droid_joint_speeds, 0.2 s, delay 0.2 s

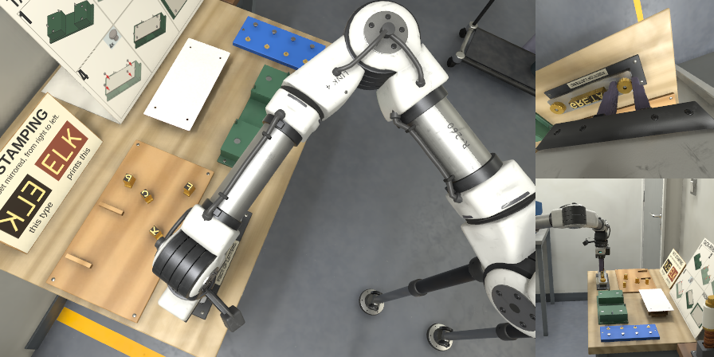R joints 35 104 -104 116 97 -71 85, 652 155 46, 0 0 -100, 12 99 0, 25. Torso joints 622. Base. Camera 566 231 771, 8 -41 -91, -91 -40 10

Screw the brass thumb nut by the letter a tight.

[-0.04, 0.14, -0.12, 0.00, 0.10, 0.17, 2.19, 1.00, 0.006, 0.000, 0.000, 0.00]
